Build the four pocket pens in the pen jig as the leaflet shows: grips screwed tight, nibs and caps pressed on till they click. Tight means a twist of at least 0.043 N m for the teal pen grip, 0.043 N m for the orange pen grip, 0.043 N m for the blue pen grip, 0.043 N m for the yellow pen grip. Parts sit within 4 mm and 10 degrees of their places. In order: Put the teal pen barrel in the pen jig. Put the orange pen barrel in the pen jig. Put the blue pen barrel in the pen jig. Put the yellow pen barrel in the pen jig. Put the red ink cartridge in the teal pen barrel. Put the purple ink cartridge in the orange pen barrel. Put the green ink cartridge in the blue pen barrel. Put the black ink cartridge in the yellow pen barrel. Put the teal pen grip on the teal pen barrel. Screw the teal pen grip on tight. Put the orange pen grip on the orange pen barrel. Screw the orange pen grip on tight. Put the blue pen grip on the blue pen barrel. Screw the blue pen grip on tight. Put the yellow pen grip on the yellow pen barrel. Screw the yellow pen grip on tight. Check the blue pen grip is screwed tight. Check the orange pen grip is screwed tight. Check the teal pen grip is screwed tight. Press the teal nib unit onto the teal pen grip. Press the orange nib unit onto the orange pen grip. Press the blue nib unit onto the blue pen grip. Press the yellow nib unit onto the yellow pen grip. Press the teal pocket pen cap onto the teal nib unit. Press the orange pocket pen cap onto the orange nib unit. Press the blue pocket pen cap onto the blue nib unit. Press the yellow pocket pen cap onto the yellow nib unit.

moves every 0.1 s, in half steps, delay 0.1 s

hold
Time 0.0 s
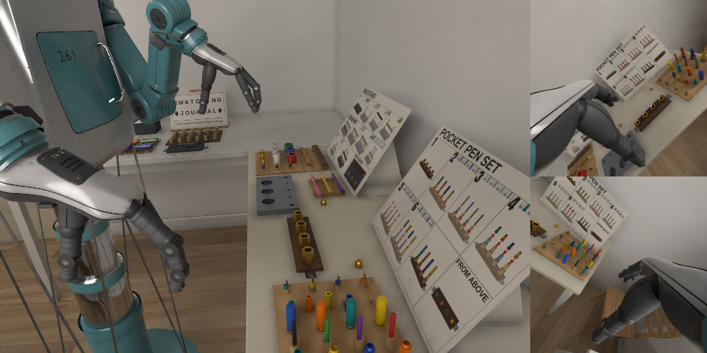C524 R458553314500600500600500491096t515488623i521606624m504606625e362507306 L475538432500600500400500508096t515512623i521394624m504394625e420541475

Le506498506
Le514496515
hold
hold
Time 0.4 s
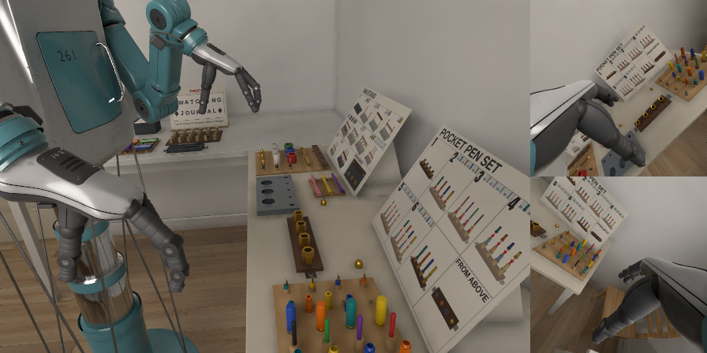C524 R458553314500600500600500491096t515488623i521606624m504606625e362507306 L475538432500600500400500508096t515512623i521394624m504394625e422540477

hold
B501502501
B505509504
B512522510
B519534516
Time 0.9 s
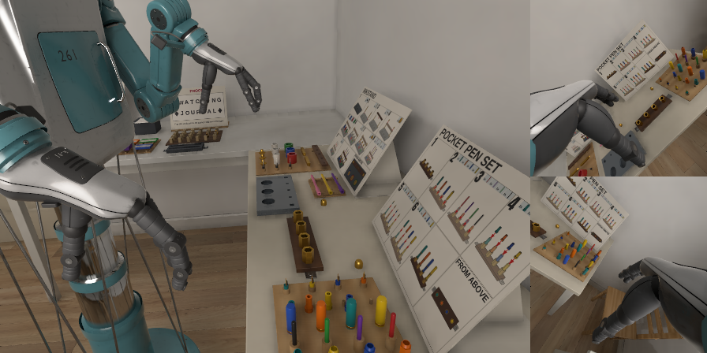C524 R460553317500600500600500492096t515488623i521606624m504606625e367507310 L476538434500600500400500507096t515512623i521394624m504394625e424540482

B523544520
B526548522
B526548522
B523544520
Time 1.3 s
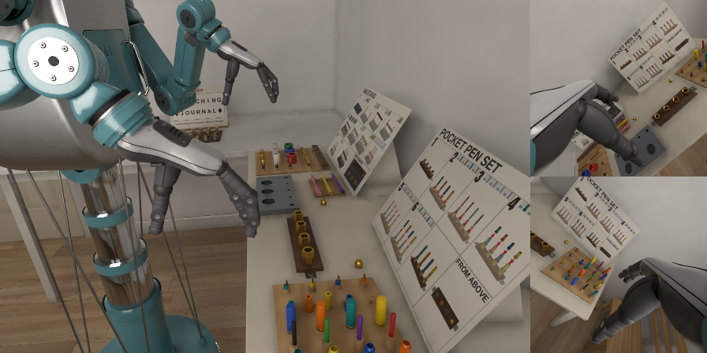C524 R480553343500600500600500499096t515488623i521606624m504606625e388507329 L489538461500600500400500501096t515512623i521394624m504394625e433540505

B519536516
B513524511
B506510505
hold
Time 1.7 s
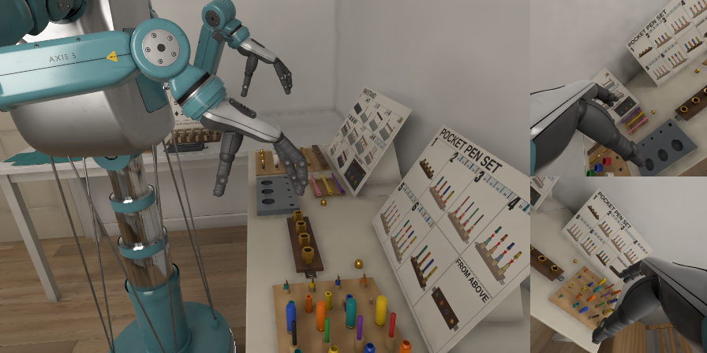C524 R493553362500600499600500503096t515488623i521606624m504606625e399507341 L496538480500600500400500497096t515512623i521394624m504394625e438540518

hold
hold
hold
hold
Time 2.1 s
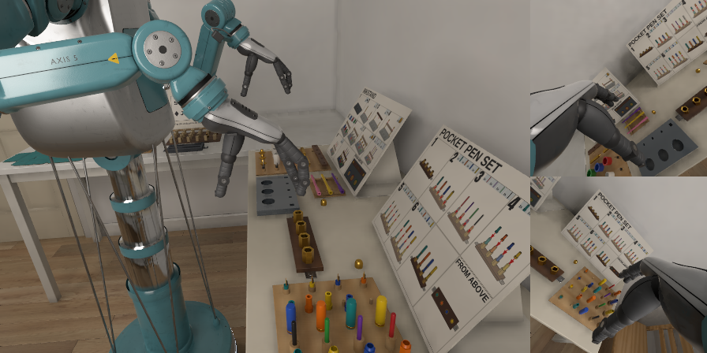C524 R492553360500600500600500503096t515488623i521606624m504606625e398507341 L496538479500600500400500497096t515512623i521394624m504394625e437540517

hold
hold
hold
hold
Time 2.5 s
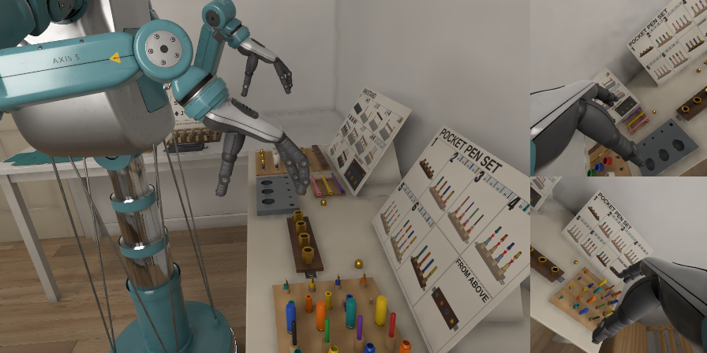C524 R492553360500600500600500503096t515488623i521606624m504606625e398507341 L496538479500600500400500497096t515512623i521394624m504394625e437540517

L506500517e508498523
L510498538e518496549
L515496562e525492577
L518494582e527484601
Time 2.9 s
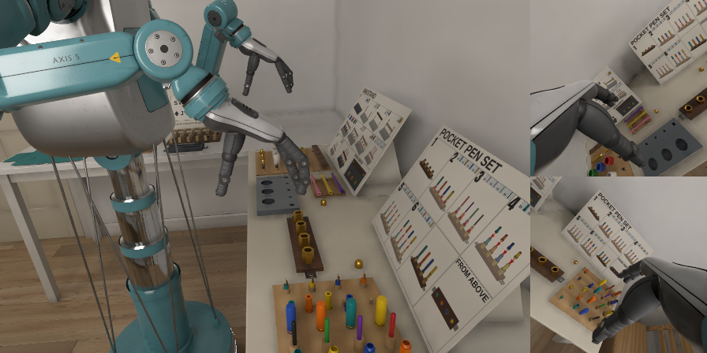C524 R492553360500600500600500503096t515488623i521606624m504606625e398507341 L497538484500600500400500497096t515512623i521394624m504394625e441539527

L517486595e523476612
L513478602e509478597
L507470601
L500460597e499476573
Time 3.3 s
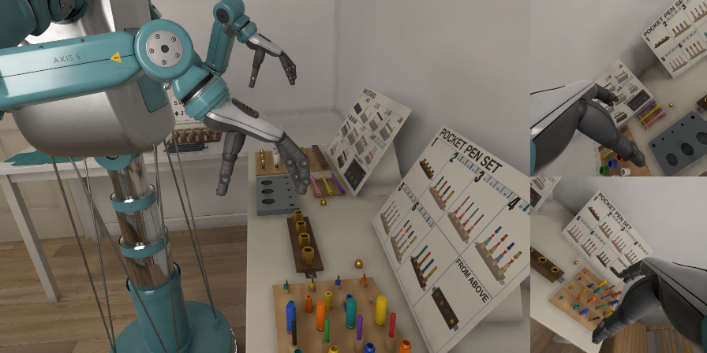C524 R492553361500600500600500503096t515488623i521606624m504606625e398507341 L501534505500600500400500497096t515512623i521394624m504394625e443535548

L490450593e505452600
L482444587e504434613
L477442572e499430601
L474444557e497434581
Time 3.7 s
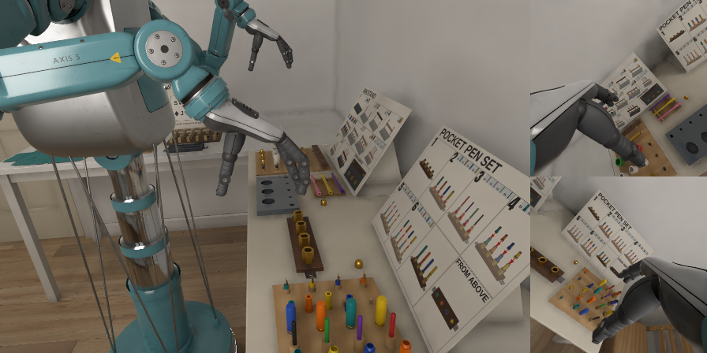C524 R492553361500600500600500503096t515488623i521606624m504606625e398507341 L498523525500600500400500497096t515512623i521394624m504394625e444523569

L478454538e495448557
L484470523e496464535
L494484510e500482516
hold
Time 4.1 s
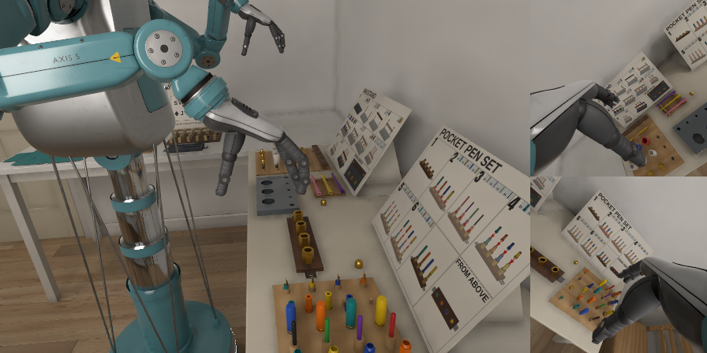C524 R492553361500600500600500503096t515488623i521606624m504606625e398507341 L494515532500600500400500497096t515512623i521394624m504394625e443515578

L500500500
hold
hold
R502498501498498499500
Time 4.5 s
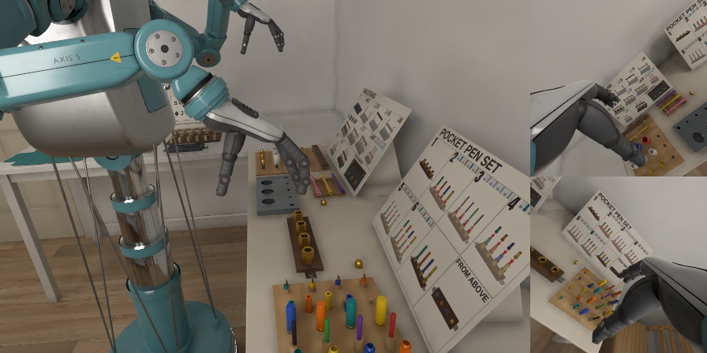C524 R492553361500600500600500503096t515488623i521606624m504606625e398507341 L494514532500600500400500497096t515512623i521394624m504394625e443515578

R509496501496496495500
R520492502493492489500
R529486503488488484500
R538478506482484478500
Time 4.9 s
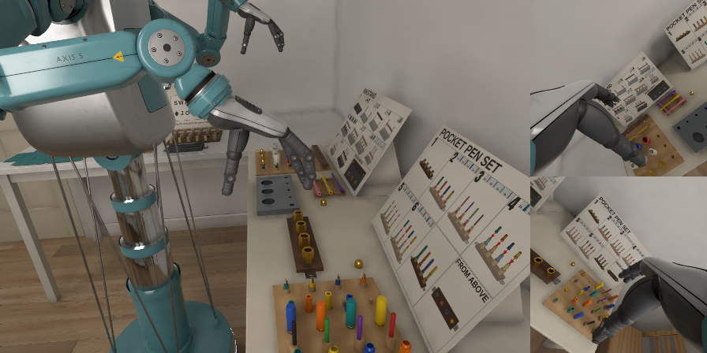C524 R497551361507600494599493509096t515488623i521606624m504606625e399507341 L494514532500600500400500497096t515512623i521394624m504394625e443515578

R547472511478480474500
R554464515473476466500
R559454522469470461500
R561442530465466457500
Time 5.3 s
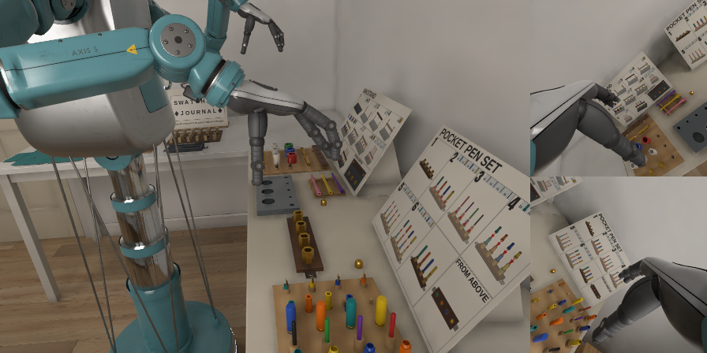C524 R509543363533592479592474530096t515488623i521606624m504606625e403508341 L494514532500600500400500497096t515512623i521394624m504394625e443515578

R562430540458462453500e523496500
R559422555452456447500e524492498
R551414568448452442500e526492499
R538408582444448440500e528492500
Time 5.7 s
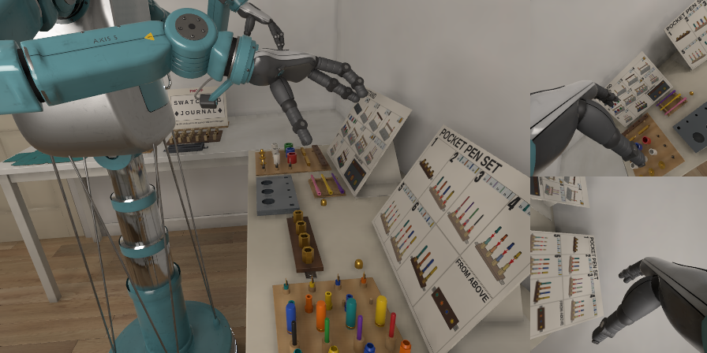C524 R523525374572561467563462567096t515488623i521606624m504606625e409506341 L494514532500600500400500497096t515512623i521394624m504394625e443515578

R526404596437446436500e531490499
R510408607432442433500e532484497
R492416613425440429500e532482497
R475428612420442426500
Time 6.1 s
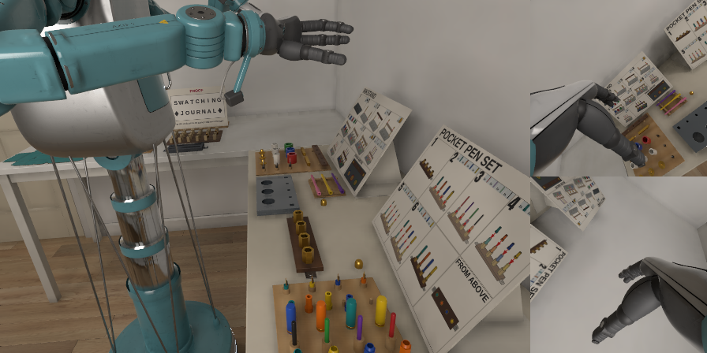C524 R527503397599505488512488599096t515488623i521606624m504606625e416503340 L494514532500600500400500497096t515512623i521394624m504394625e443515578

R463448604416444426500
R462468586413448427500
R465488561412454429500
R471506539410460432500
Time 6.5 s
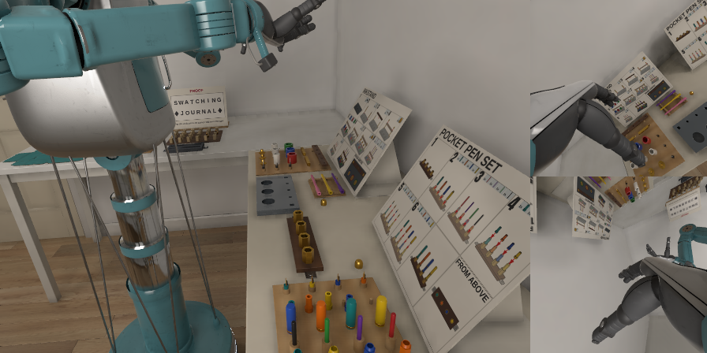C524 R519493418584461538487553584096t515488623i521606624m504606625e422496339 L494514532500600500400500497096t515512623i521394624m504394625e443515578

R476518521412464436500
R478526506415464439500e511468497
R477534500417462443500e511464497
R475536495420460447500e509464496
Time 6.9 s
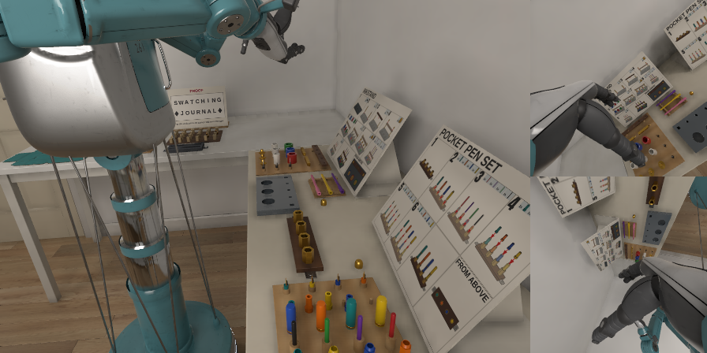C524 R512499423549470582506595531096t515488623i521606624m504606625e425488338 L494514532500600500400500497096t515512623i521394624m504394625e443515578

R473536494424458452500e512472500
R473534491428458456500e511476502
R472532489431458460500e512476503
R474530481431458463500e511474502
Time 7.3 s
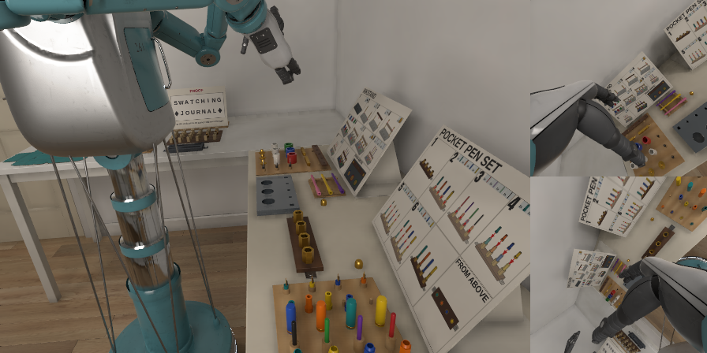C524 R505509422515511598537592484096t515488623i521606624m504606625e427483338 L494514532500600500400500497096t515512623i521394624m504394625e443515578

R479526472434460467500e509472501
R486520464436462470500e507470500
R491516456437466473500e506476501
R498510448439470474500e504478500
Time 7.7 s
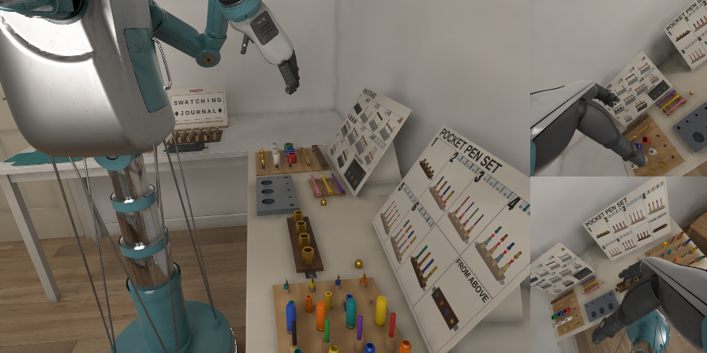C524 R500515413496556583564565459096t515488623i521606624m504606625e428477338 L494514532500600500400500497096t515512623i521394624m504394625e443515578

R500506444441472478500e503480499
R502500441445476482500e502478501 Le499500502
R503494442448480486500e499478502
R505490443450482487500e501480503
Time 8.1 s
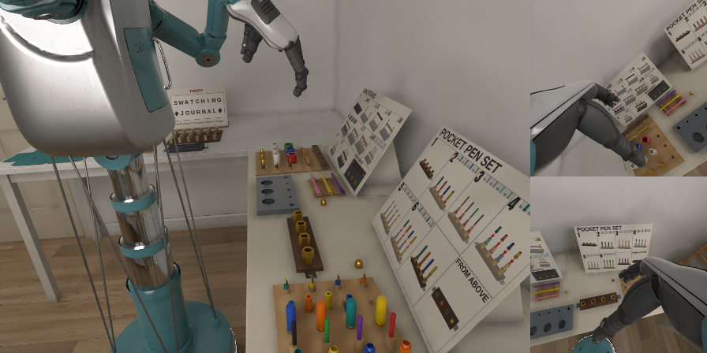C524 R500517399494586551580535451096t515488623i521606624m504606625e428472338 L494514532500600500400500497096t515512623i521394624m504394625e443515578

R504486445454484487500e496484500
R505482447459488490500e494484499
R502482453463492492500e497484501
R502482460466494494500e498490499
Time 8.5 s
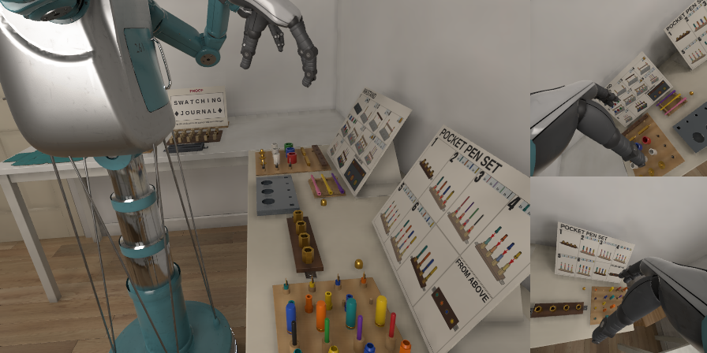C524 R501514386497598521586513451096t515488623i521606624m504606625e427469338 L494514532500600500400500497096t515512623i521394624m504394625e443515578

R502482464472494496500e497490501
R502484469477496496500e496490500
R501486475481498496500e497490501
R500490484488498497500
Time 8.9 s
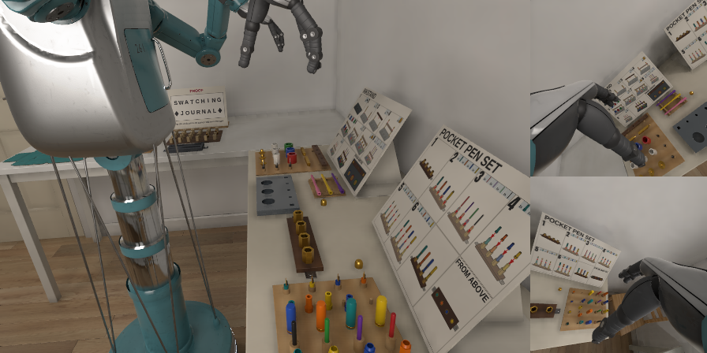C524 R502510379500600504588502452096t515488623i521606624m504606625e426467338 L494514532500600500400500497096t515512623i521394624m504394625e443515578

R501494491493498500500
R500498496497500501500
hold
hold
hold
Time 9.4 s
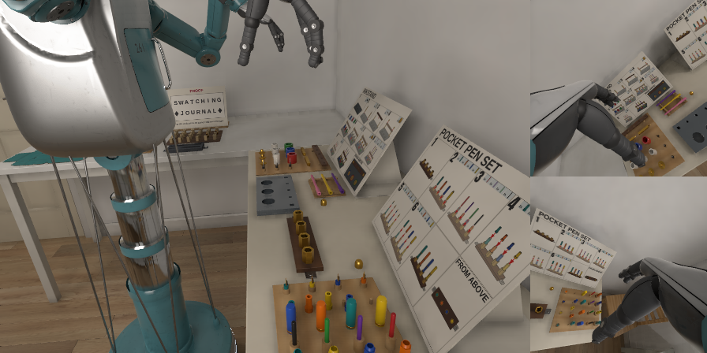C524 R502509377500600500588500453096t515488623i521606624m504606625e426466338 L494514532500600500400500497096t515512623i521394624m504394625e443515578

R500504500 L500502500
R500512500e503520499 L502512501e503510499
R500522500e505540499 L502524501e504522500
R500534500e505550499 L500532500e504532500
R503542499e505554499 L501540498e503538502
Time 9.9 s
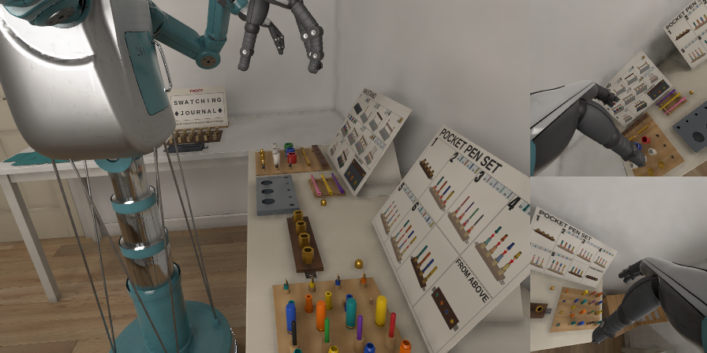C524 R502513377500600500588500453096t515488623i521606624m504606625e427473338 L494518532500600500400500497096t515512623i521394624m504394625e443519579

R501550498e505558499 L500550500e500544504
R500554500e504560498 L500554500e497546505
R500548500e505554499 L500548500e500542504
R500542500e505550499 L500542500e504538505
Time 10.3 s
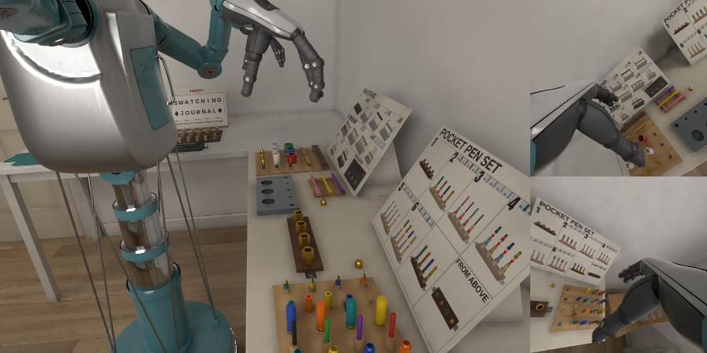C524 R502524377500600500588500453096t515488623i521606624m504606625e428486338 L494529532500600500400500497096t515512623i521394624m504394625e443529580

R500544500e505550499 L500544500e504540505
R500546500e505550499 L502546501e504540505
R500544500e505550499 L502546501e504540505
R500544500e505550499 L500544500e506540506
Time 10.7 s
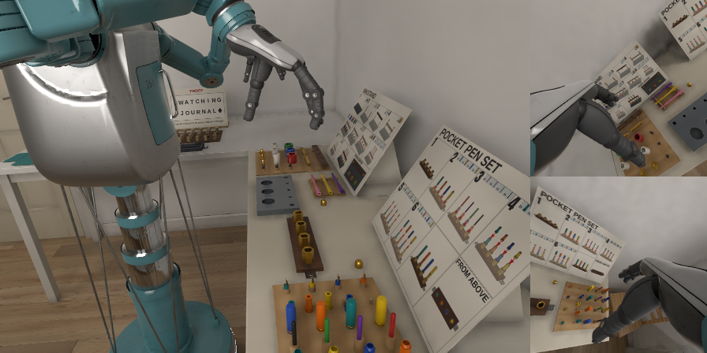C524 R502534377500600500588500453096t515488623i521606624m504606625e428497337 L495539532500600500400500497096t515512623i521394624m504394625e444538581

R500544500e505550499 L500542500e507540504
R500542500e505550499 L500542500499500502500e509538505
R500544500e505550499 L500546500e506538506
R500544500e505548499 L500544500e506538506
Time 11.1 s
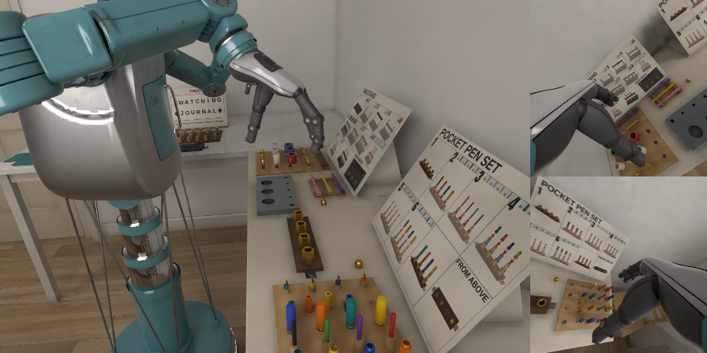C524 R502543377500600500588500453096t515488623i521606624m504606625e429508337 L495548532499600500400499497096t515512623i521394624m504394625e445547583

R500544500499500502500e505546499 L500542500e506538506
R500542500e505546499 L500542500e508536507
R500540500500500500500e504548498 L500542500e509538508
R500542500e504550498 L500542500e510538506
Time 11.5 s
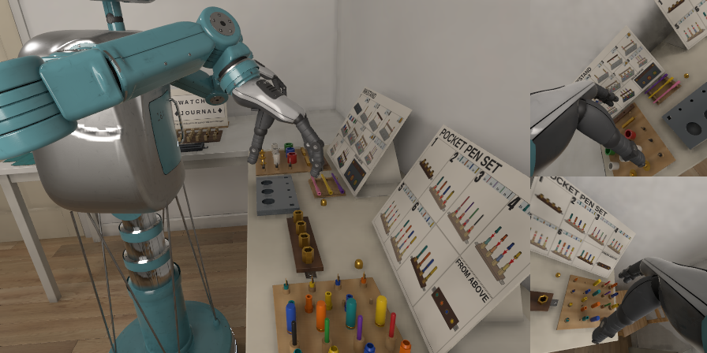C524 R502553377499600500588501453096t515488623i521606624m504606625e430518337 L495558532499600500400499497096t515512623i521394624m504394625e446555584

R500540500e504550498 L500538500e510536506
R500532500e505546499 L498532499e514532504
R498520499e503534499 L497520501e512524503
Re501518498 L499508502501500498500e506510501
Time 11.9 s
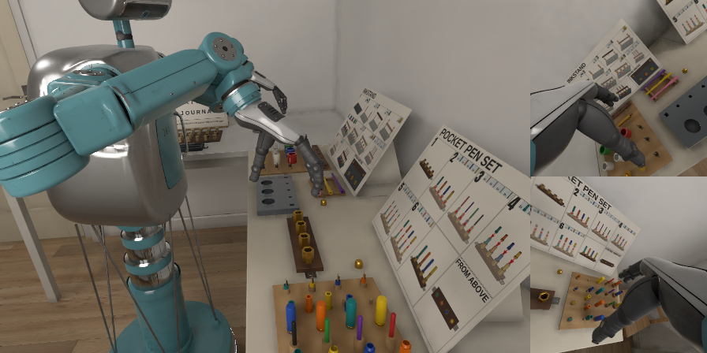C524 R502560377499600500588501453096t515488623i521606624m504606625e431528336 L494565532499600500400499497096t515512623i521394624m504394625e449562585

hold
hold
hold
hold
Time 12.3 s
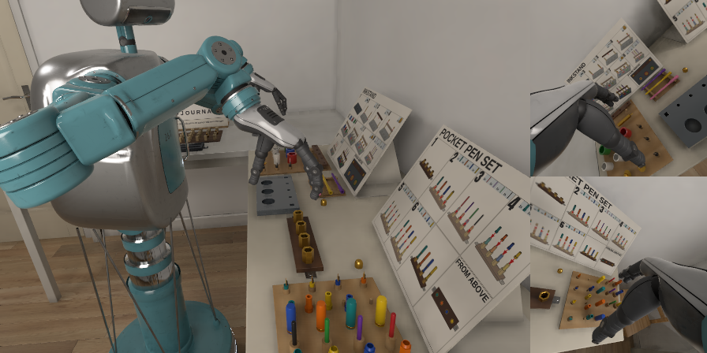C524 R502560377500600500588500453096t515488623i521606624m504606625e431528336 L494566532500600500400500497096t515512623i521394624m504394625e449562585

R500496500
R500488500
hold
hold
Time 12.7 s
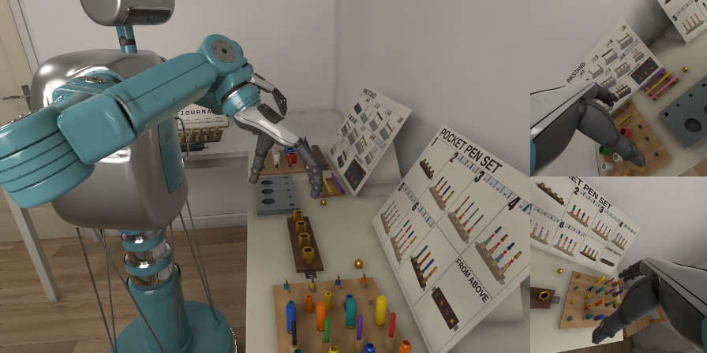C524 R502559377500600500588500453096t515488623i521606624m504606625e431528336 L494566532500600500400500497096t515512623i521394624m504394625e449562585

hold
R499500502m500499500
Ri498500500m500485500
Ri496500500m500453485
Ri495500500m501445465
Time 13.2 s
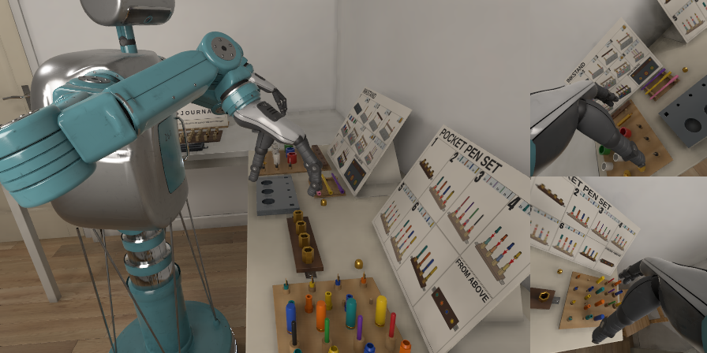C524 R502559377499600500588501453092t515488623i519606624m504584623e431528336 L494566532500600500400500497096t515512623i521394624m504394625e449562585

Rm502460454
Ri498500500m502483465
hold
hold
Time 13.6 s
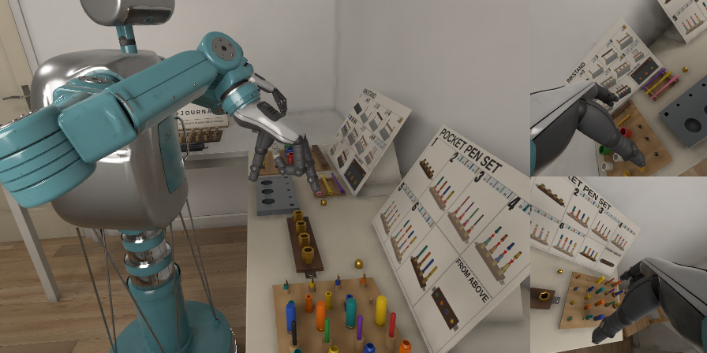C524 R502559377499600500588501453072t515488623i516605624m506544576e431528336 L494566532500600500400500497096t515512623i521394624m504394625e449562585

hold
R501506482499500497500t500505501i500495501
R501512462t500511501i500489501
R500522440t500512501i500488501
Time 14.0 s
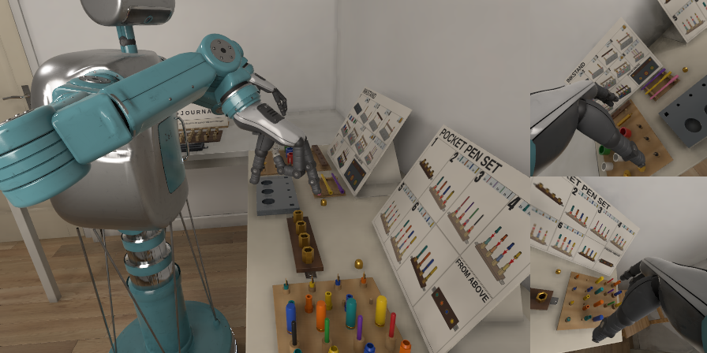C524 R502560373500600500588499453063t515493624i516599625m506543575e427528336 L494566532500600500400500497096t515512623i521394624m504394625e449562585

R502534425t500513500i500487500
R501546415499500497500t500512500i500487500
R501556410t500513500i500487500
R502562413t500513500i500487500
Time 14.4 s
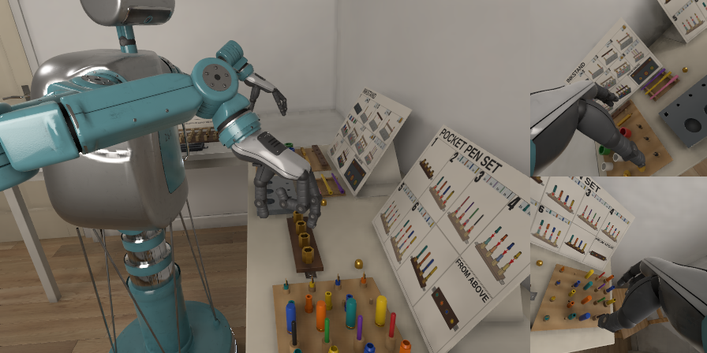C524 R502570356501600500588499453039t515509624i516582625m506543575e414524334 L494566532500600500400500497096t515512623i521394624m504394625e449562585

R501566418499500497500t500511500i500488500
R502572420t500509500i500488500
R501576427498500496500t500509500i500496500
R502576441t500508500i500496500
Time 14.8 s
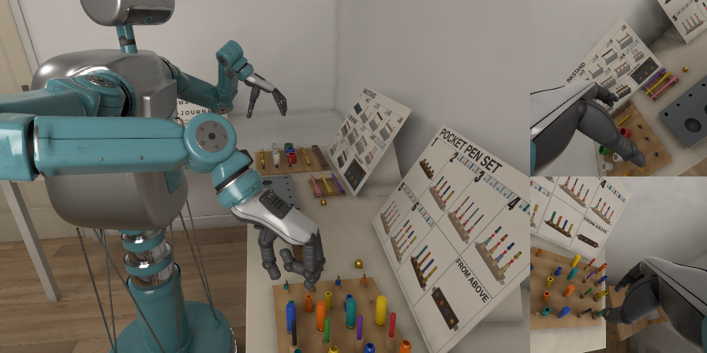C524 R502585338503600499588497453019t515522625i516569625m506543575e409522335 L494566532500600500400500497096t515512623i521394624m504394625e449562585

R502570457t500505499i500492499m500500499
R501556478t500501500i500499500
R500540493t500504499i500497499
R500520500t501514496i502488496m500500498
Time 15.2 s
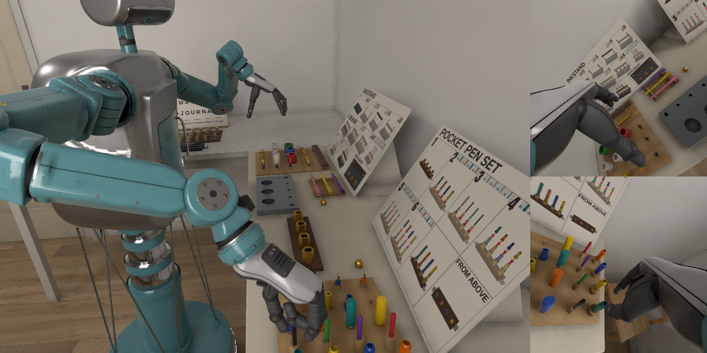C524 R502598332503600498588496453012t515527624i516565625m506543574e411524334 L494566532500600500400500497096t515512623i521394624m504394625e449562585

R500506500t500501500i500499500m500500501
Rt500506499i500495499m500500499
Rt499493502i498508502m500500501
R500502500
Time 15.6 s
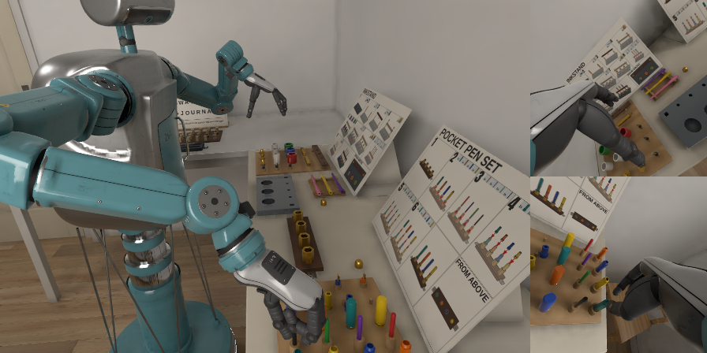C524 R502598332503600498588496453004t516533623i516560624m506543573e412524334 L494566532500600500400500497096t515512623i521394624m504394625e449562585

R501512498
R501524494
R500534496
R501536498t500504500i500499500
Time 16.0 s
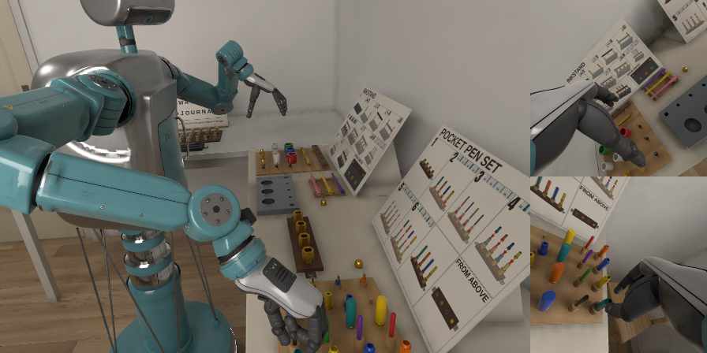C524 R502603332503600498588496453012t515528624i515566625m507543574e413525334 L494566532500600500400500497096t515512623i521394624m504394625e449562585

R500532500t500505500i500496500
R500526500t500505500
R500516500t500504500i500496500
Rt500504500i500496500
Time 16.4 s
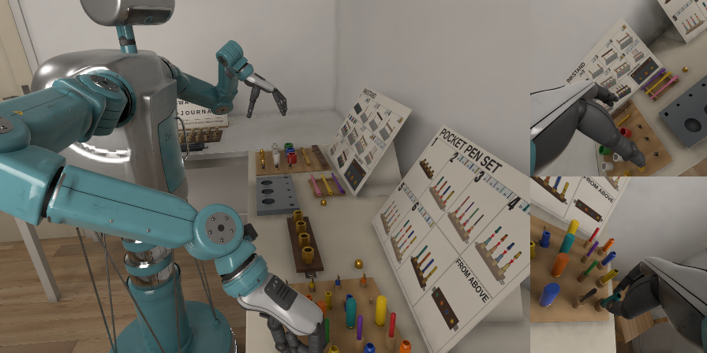C524 R502609332503600498588496453005t515533624i515562625m507543574e415527334 L494566532500600500400500497096t515512623i521394624m504394625e449562585

Rt500504500i500496500
Rt500500499i500499500
Rt501504499i501496499m500500499
R500496500t501507498i501493498m500500497
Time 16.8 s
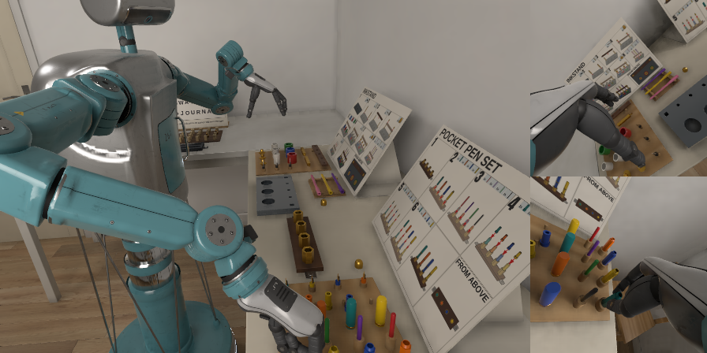C524 R502609332503600498588496453003t515534624i516560625m507543574e415527334 L494566532500600500400500497096t515512623i521394624m504394625e449562585

R500480500
R500460500t500508498i501493498m500500497
R501436510i501493498m500500497
R502418524m500500497e477488500
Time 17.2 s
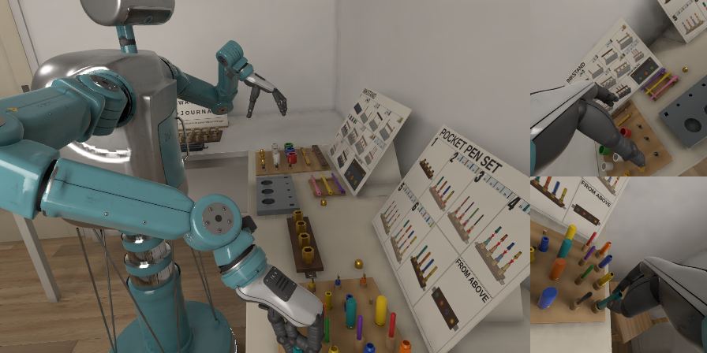C524 R503600332504600498588496453001t515535624i516560625m507543570e413524334 L494566532500600500400500497096t515512623i521394624m504394625e449562585

R504418549t501507498m500500497
R505428572
R506444589m500500497
R508460602
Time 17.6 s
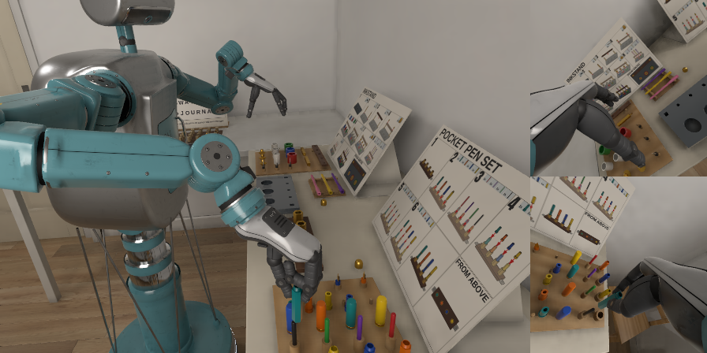C524 R504585347504600498588496453002t515535624i516560625m507544567e412524334 L494566532500600500400500497096t515512623i521394624m504394625e449562585

R510474607m500500497
R512482608
R511490610
R508496611m500501499
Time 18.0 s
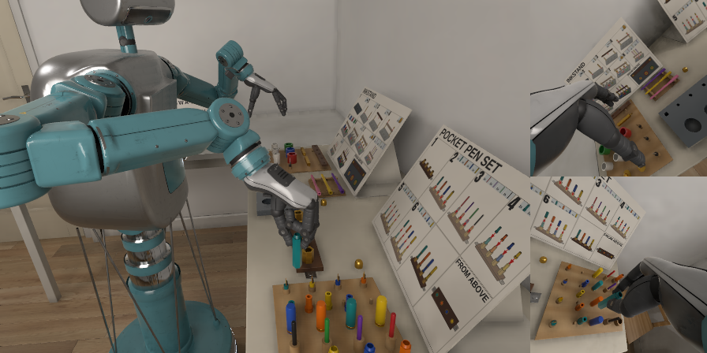C524 R506580370504600498588496453002t515535624i516560625m507544564e426530335 L494566532500600500400500497096t515512623i521394624m504394625e449562585

R508500611
R511504610e603538538
R511508610e606534552
R511510610
